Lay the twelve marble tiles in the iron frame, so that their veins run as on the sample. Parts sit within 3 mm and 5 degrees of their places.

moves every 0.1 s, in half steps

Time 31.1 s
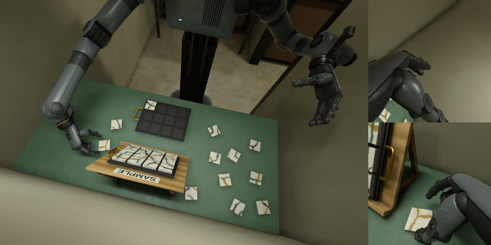C565 R411695312558581507503507400042t517506624i527586625m506543575r487540567e418627407 L589593311417502444445476580096t517513622i529394623m506393625r482393621e631639428

R500504500500498500500
hold
hold
R509514503
R516530506501498502500t500501500i500498500
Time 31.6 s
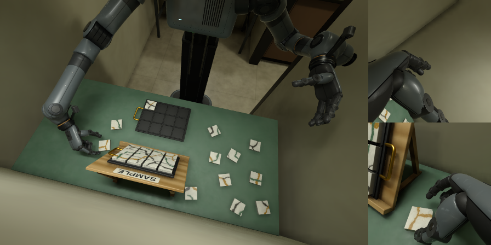C565 R411697312558581508504507400042t517506624i527586625m506543575r487540567e418627406 L589593311417502444445476580096t517513622i529394623m506393625r482393621e631639428

R516534506t500502500
R510528505t500507500i499493500m500500498r500500498
R505520503t500503500i500497500m500501500r500500501
R502512501t500507500i500496500r500500501
R500506500t500502500i500495500m500500501r500500501
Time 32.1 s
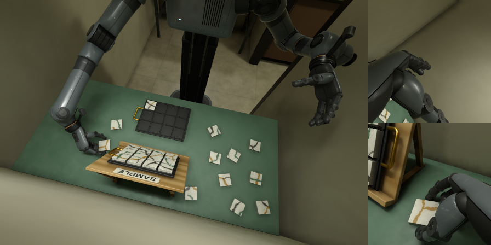C565 R414703313558581508505507400036t517510624i527581625m506544575r487540567e421629405 L589593311417502444445476580096t517513622i529394623m506393625r482393621e631639428

Rt500503500
Rt499503500i500501500
Rt499504500i500502500
hold
Rt499505500
R500504500499500498500
